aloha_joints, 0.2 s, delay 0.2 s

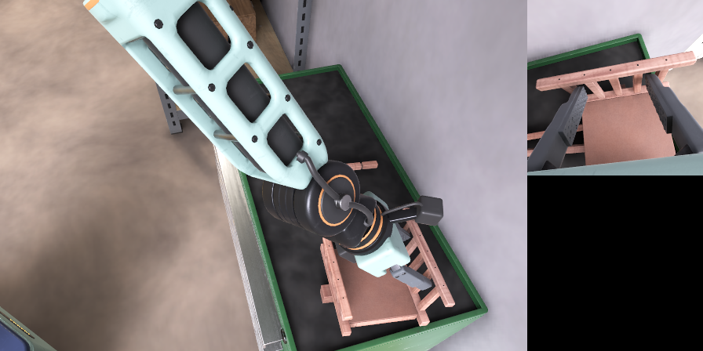R joints 37 98 -28 57 -17 -15 -135, 492 -620 91, 35 -59 -73, -79 -61 11, 64. Torso joints 24. Camera 202 -554 584, 51 30 -81, 51 -86 -1
[0.652, 1.713, -0.487, 0.989, -0.297, -0.254, -2.365, 0.80, 0.024]

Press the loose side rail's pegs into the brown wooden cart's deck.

[0.548, 1.555, -0.531, 1.321, -0.265, -0.403, -2.364, 0.80, 0.025]
